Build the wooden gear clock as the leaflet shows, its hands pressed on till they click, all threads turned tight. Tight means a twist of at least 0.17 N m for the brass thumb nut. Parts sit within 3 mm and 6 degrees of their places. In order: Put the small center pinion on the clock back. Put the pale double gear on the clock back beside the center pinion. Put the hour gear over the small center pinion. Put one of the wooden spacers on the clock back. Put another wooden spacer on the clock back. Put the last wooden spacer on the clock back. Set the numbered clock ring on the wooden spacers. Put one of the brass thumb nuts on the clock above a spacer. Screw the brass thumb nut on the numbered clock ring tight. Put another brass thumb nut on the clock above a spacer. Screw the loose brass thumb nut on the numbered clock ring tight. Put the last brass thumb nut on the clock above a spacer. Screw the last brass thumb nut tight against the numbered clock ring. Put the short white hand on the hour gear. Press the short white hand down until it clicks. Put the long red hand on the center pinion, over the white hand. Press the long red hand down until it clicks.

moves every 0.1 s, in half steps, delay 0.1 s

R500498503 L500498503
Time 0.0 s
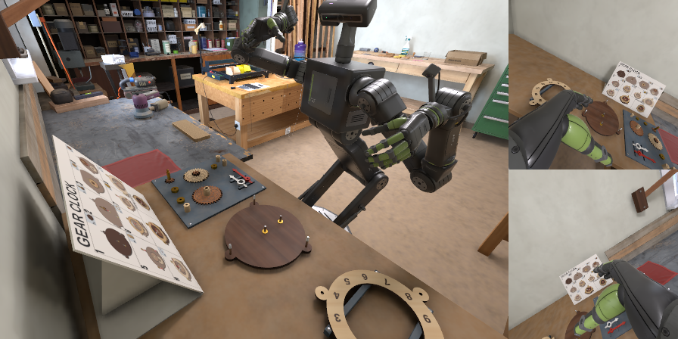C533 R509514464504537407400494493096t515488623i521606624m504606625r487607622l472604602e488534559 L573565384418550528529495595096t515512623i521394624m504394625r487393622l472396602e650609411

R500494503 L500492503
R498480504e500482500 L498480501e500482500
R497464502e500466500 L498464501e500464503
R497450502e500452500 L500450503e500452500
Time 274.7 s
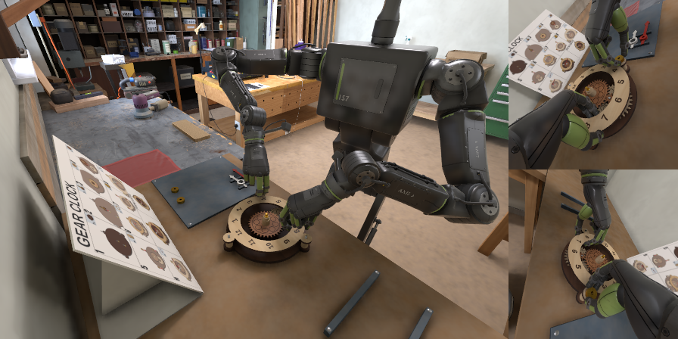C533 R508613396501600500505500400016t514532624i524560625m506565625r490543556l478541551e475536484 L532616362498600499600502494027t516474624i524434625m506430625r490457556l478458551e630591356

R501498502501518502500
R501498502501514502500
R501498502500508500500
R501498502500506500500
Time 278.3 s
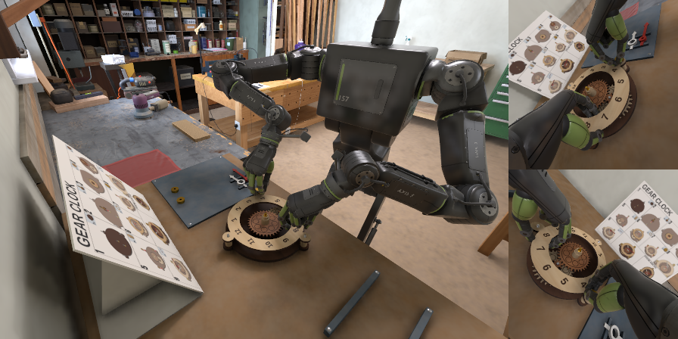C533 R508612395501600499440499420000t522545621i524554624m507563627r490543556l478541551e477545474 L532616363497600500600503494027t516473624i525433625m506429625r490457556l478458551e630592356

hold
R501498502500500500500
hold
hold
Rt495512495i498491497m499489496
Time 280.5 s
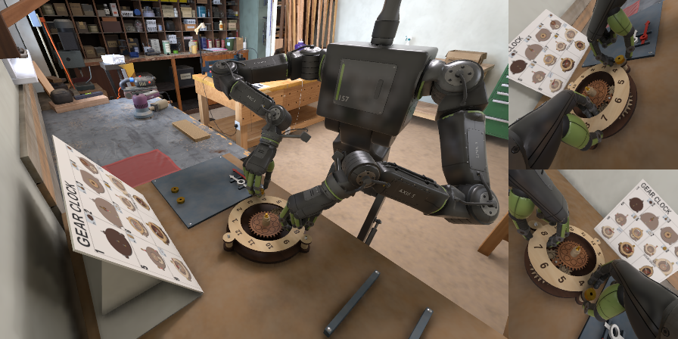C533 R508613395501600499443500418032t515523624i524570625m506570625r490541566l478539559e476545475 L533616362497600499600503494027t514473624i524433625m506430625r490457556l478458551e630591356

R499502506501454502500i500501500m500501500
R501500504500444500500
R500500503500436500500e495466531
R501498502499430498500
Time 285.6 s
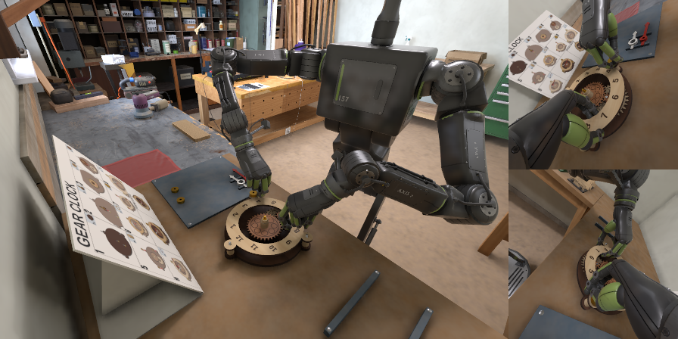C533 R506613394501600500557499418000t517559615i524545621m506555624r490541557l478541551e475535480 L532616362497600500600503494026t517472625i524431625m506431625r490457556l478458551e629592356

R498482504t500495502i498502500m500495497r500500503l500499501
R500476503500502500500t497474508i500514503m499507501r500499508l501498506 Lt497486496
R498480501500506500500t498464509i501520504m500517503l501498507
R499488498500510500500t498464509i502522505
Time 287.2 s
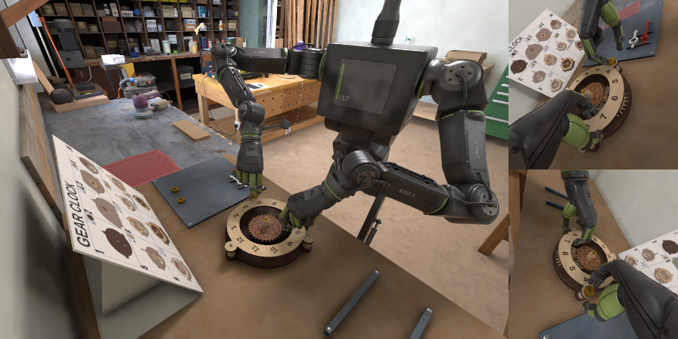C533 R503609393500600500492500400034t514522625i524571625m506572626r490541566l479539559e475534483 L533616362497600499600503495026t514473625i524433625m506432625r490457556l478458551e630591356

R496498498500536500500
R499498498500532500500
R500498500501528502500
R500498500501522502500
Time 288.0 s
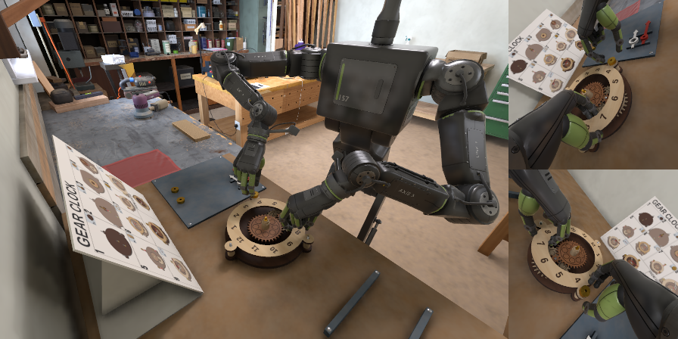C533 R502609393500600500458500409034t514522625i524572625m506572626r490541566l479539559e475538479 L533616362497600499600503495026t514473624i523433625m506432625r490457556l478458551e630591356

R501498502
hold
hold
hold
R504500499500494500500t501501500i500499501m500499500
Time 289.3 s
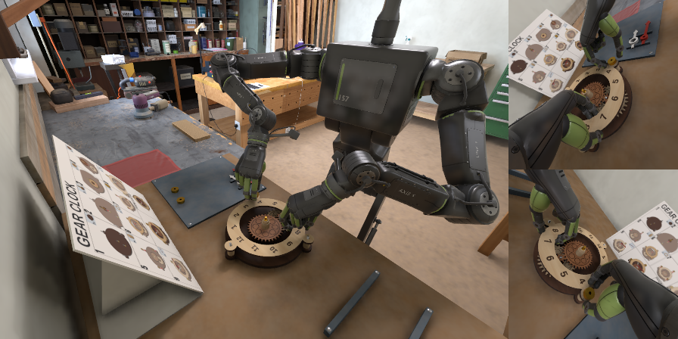C533 R503613391500600500467500406032t515523625i524570625m506571626r490541566l479539559e476540478 L532616362497600499600503495026t514473624i523433625m506432625r490457556l478458551e630591356

hold
R501498502
hold
Rt500506500i500495500m500494500 Lt501484496
hold
Rt500506500i500495500m500494500
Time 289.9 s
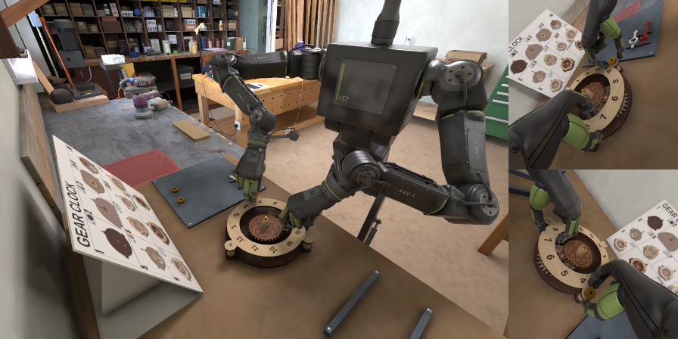C533 R503614391499600500467500406029t515525625i524569625m506569626r490541566l479539559e476539478 L533616362497600499600503495026t514473624i523433625m506432625r490457556l478458551e630591356

Rt500505500i500495500m500494500
Rt500500499i500495500m500494500
Rt500502499i500499500m500498499
Rt501509498i500498499m500496498r500500499
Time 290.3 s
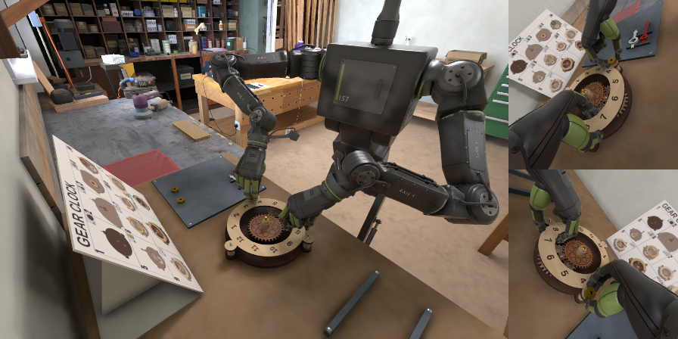C533 R503614391499600500467500406020t515528625i524563626m506562626r490541566l479539559e476539478 L533616362497600499600503495026t515473624i524433625m506432625r490457556l478458551e630591356

Rt502517496i499495498m500494497r500500497l500500497
Rt502520494i499492497m500492496l501500497
Rr500500497
Rm500491496r500500497l501501498
Rl501500498
Rr500500497l500500498
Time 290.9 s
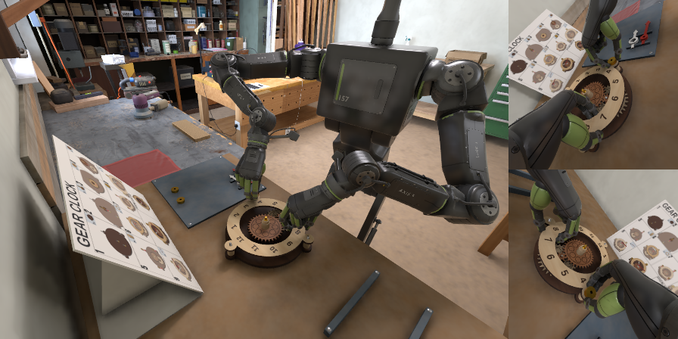C533 R503614392499600500467500406017t515531624i524563625m507562625r490540561l479540555e476539478 L533616362497600499600503495026t515473624i524433625m506432625r490457556l478458551e630591356

Rl500500498
Rr500501497l500500498
hold
R503496498r500501498l500501498
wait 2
Rr499501499l500501499
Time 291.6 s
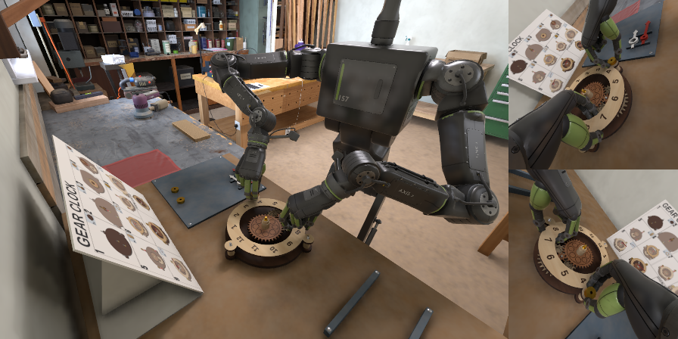C533 R503614391499600500467500406017t515530624i524562625m507562625r490541557l479541551e476539478 L532616362497600499600503495026t515473624i523433625m506432625r490457556l478458551e630591356

R503496500500502500500t502522493i498491498m499490496
R503496500500508500500t503527490i498488497m499488495r500501499
R503496500498514501500t503528489i498488496m499487494
R503496500498518501500i498487495
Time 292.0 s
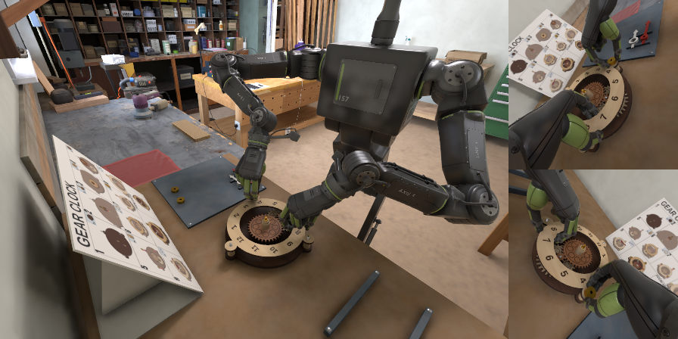C533 R503614391499600500461500408016t514531624i524562625m506562625r490542556l478541551e476540477 L533616362497600499600503495026t515473624i523433625m506432625r490457556l478458551e630591356

R503496500500518500500m499486494 Lt502483495m500507498
R503498500500512500500
Rt506527489
hold
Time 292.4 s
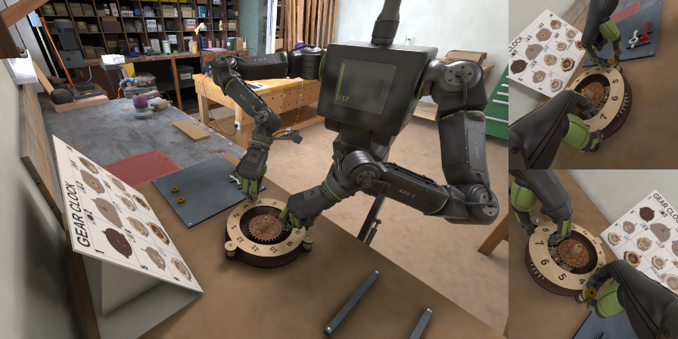C533 R503614391499600500454500411015t512531624i524561625m505562626r490543556l478541551e476541476 L533616362497600499600503495026t515473624i524433625m506432625r490457556l478458551e630591356

hold
R500496500500506500500
R500496500500514500500
R503496500500518500500t508527490
R503496500500516500500
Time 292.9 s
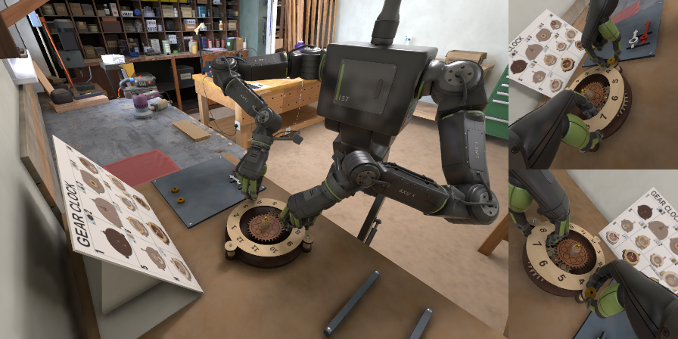C533 R503614391499600500448500415015t512531624i525561625m505562626r490543556l478541551e476542474 L533616362497600499600503495026t515473624i524433625m506432625r490457556l478458551e630591356

hold
R503498500500504500500
Rt510528489
hold
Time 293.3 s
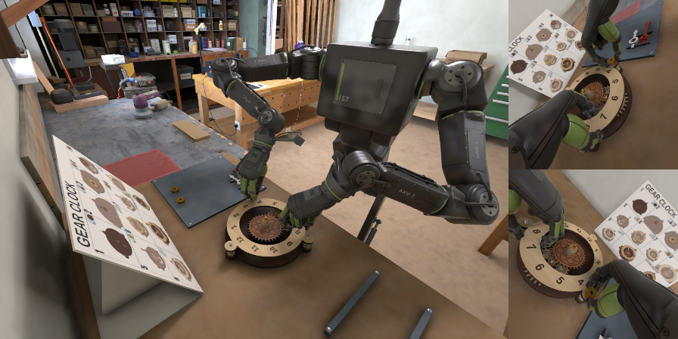C533 R503614391500600500443500418015t512531624i525561625m505562626r490543556l478541551e476543473 L533616362497600499600503495026t515473624i524433625m506432625r490457556l478458551e630591356

hold
R501496502500508500500
R501496502500514500500
R503496500500516500500
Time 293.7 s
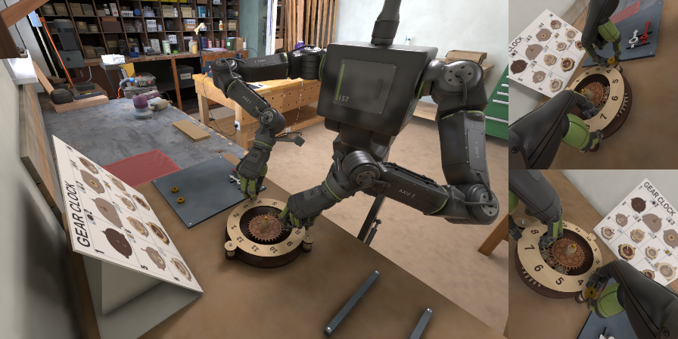C533 R503614391500600500440500420015t512531624i525561625m505562626r490543556l478541551e477543473 L533616362497600499600503495026t515473624i524433625m506432625r490457556l478458551e630591356

R503496500500516500500t511528489i496488496
hold
hold
R500496500500502500500t510522493i498490497m500490496
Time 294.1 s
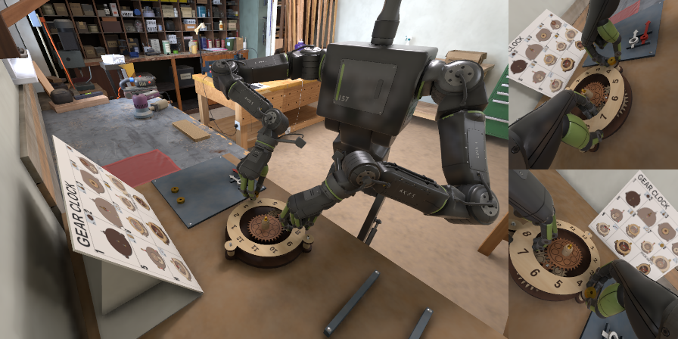C533 R503614391500600500434500425015t512531624i524562625m505561625r490543556l478541551e477544471 L533616362497600499600503495026t515473624i524433625m506432625r490457556l478458551e630591356

Rt503508498i500496499m500497499
Rt499499500i501500500m500503501
R504498499t499497500i500503500m500505501
Rt500496500i500505500m500506500
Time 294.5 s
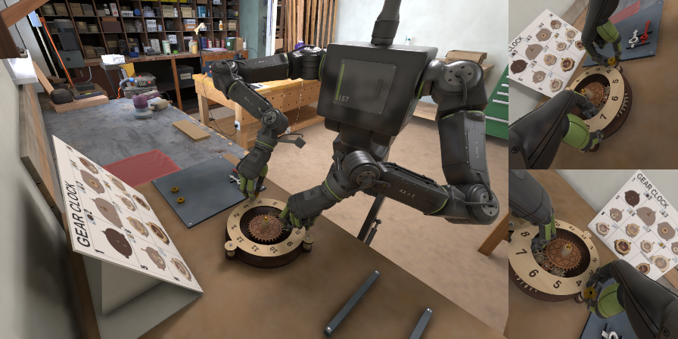C533 R503613391500600500434500425020t511529624i524564626m505563626r490543556l478541551e477544471 L533616362497600499600503495026t515473624i524433625m506432625r490457556l478458551e630591356

Rt503493499i500507499m500508499r500500503l500499504
Rt503495500i500504500m501506500r500499504l500499503
Rt503498500m501503500r500498507l501498505
Ri499500500m501500500r500499504l500500503
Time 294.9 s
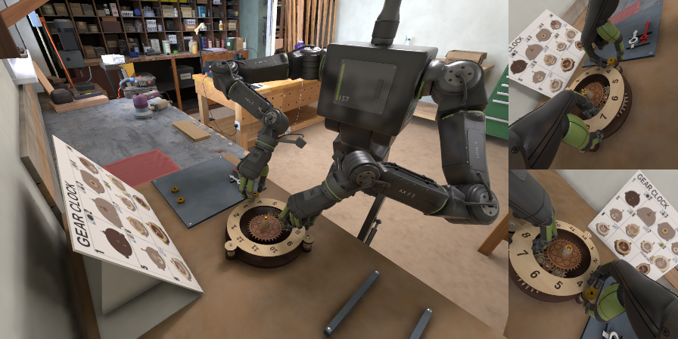C533 R503613391500600500434500425032t514523624i524570625m506571626r490541561l478540555e477544471 L533616362497600499600503494026t515473624i524433625m506432625r490457556l478458551e630592356

Rr500500503l500500503
Rr500500502l500500502
Rr500499503
Rr500500502l500500501
Rr500500501l501500501
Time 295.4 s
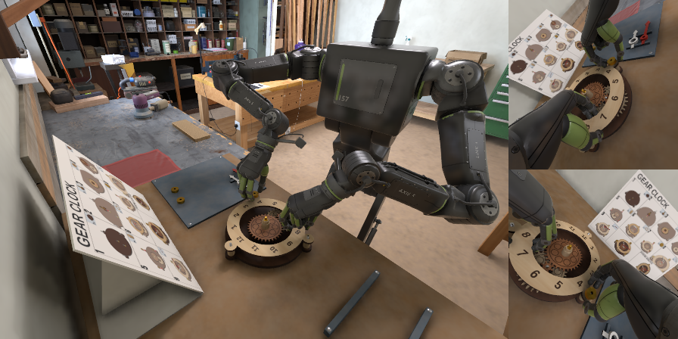C533 R503613391500600500434500425031t515523624i523569625m506570625r490540566l479540559e477544471 L533616362497600499600503494026t515473624i524433625m506432625r490457556l478458551e630592356

Rr500500501
R501498502
Rl500499501
R501498502
hold
R501498502
hold
R498488501500498500500e498486501
R494470502500492500500
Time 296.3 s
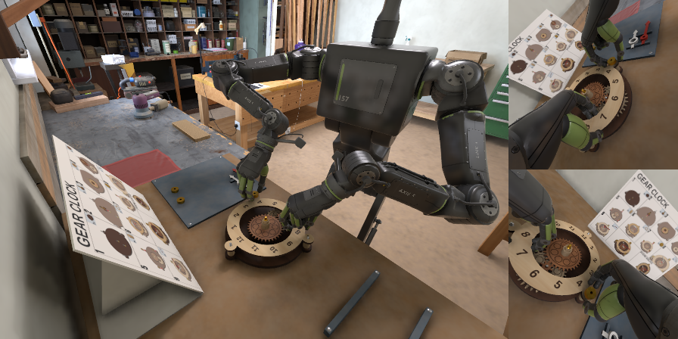C533 R503613391500600500434500425031t515523624i523569625m506570625r490540566l479539560e477543471 L533616362497600499600503494026t515473624i524433625m506432625r490457556l478458551e630591356

R474462502498488501500i500501500
R444470504500486500500
R419482505500486500500
R406490505500486500500
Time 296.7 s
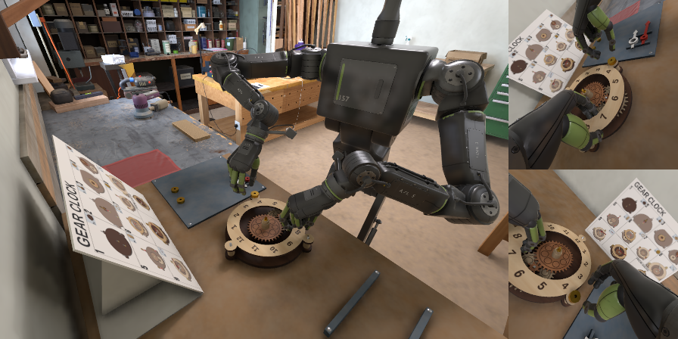C533 R492607392500600500442500419032t515523624i523570625m506570625r490540566l479539560e475538480 L533616362497600499600503494026t515473624i524433625m506432625r490457556l478458551e630591356

R402496505500488500500e499486538
R401498504500488500500e498484531
R402496503498488501500e498490521
R404496504498488501500e500494513
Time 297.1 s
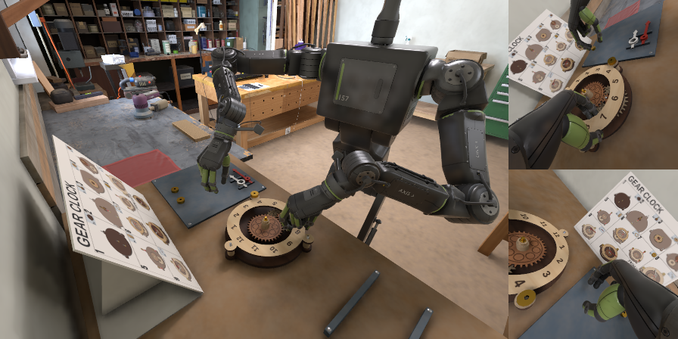C533 R470607393500600500450500414032t515523624i523570625m506570625r490540566l479539560e475535487 L532616362497600499600503495026t515473624i524433625m506432625r490457556l478458551e630591356

R402496505498486501500
R402502505500486500500
R416518505501486502500
R440536502500486503500
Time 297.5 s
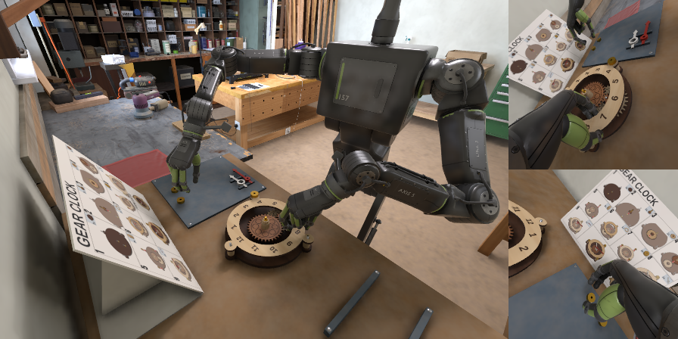C533 R449608394500600500458500409032t515523624i523570625m506570625r490540566l479539560e475536486 L532616362497600499600503495026t515473624i524433625m506432625r490457556l478458551e630591356

R464544502498486501500
R486538501500490500500
R498522501
hold
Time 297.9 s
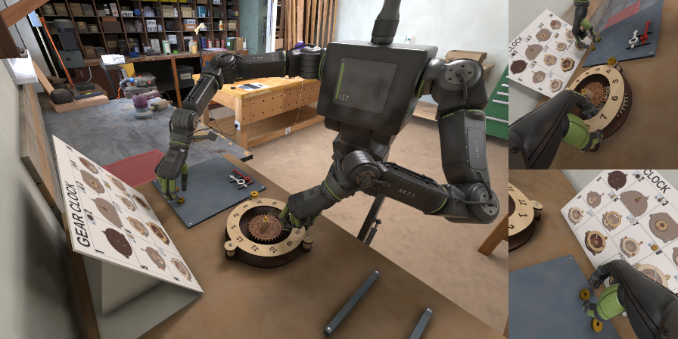C533 R444617394500600500465500406032t515523624i523570625m506570625r490540566l479539560e476541484 L532616362497600499600503495026t515473624i524433625m506432625r490457556l478458551e630591356

hold
hold
R503498500
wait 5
R506496501
